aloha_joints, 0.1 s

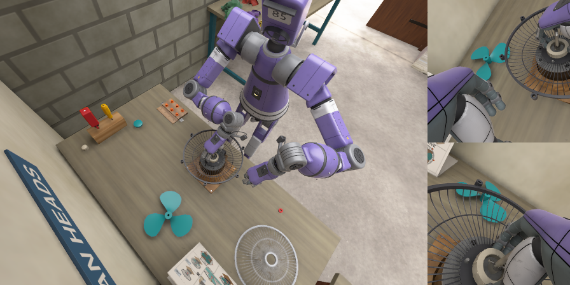R joints 56 12 -74 113 10 -108 83, 383 46 159, 0 0 -100, 99 -14 0, 45, tips 16 16 124, 24 77 125, 6 76 125, -10 43 56. L joints 46 65 -22 120 77 -91 6, 379 276 285, -22 14 -97, -80 54 26, 46, tips 15 -16 124, 24 -77 126, 6 -77 126, -10 -40 66. Torso joints 523. Base. Camera 745 309 1040, -41 -30 -86, -70 71 8
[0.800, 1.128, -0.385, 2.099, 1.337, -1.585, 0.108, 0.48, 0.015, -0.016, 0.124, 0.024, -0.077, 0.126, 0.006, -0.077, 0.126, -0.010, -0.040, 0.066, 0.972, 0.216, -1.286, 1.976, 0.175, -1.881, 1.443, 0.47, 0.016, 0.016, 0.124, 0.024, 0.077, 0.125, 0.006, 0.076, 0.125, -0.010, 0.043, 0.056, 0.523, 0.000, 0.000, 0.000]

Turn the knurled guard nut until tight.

[0.798, 1.130, -0.384, 2.100, 1.338, -1.584, 0.108, 0.48, 0.015, -0.016, 0.124, 0.024, -0.077, 0.126, 0.006, -0.077, 0.126, -0.010, -0.040, 0.065, 0.973, 0.209, -1.294, 1.973, 0.166, -1.888, 1.445, 0.32, 0.018, 0.034, 0.121, 0.022, 0.067, 0.124, 0.006, 0.067, 0.123, -0.010, 0.043, 0.056, 0.523, 0.000, 0.000, 0.000]
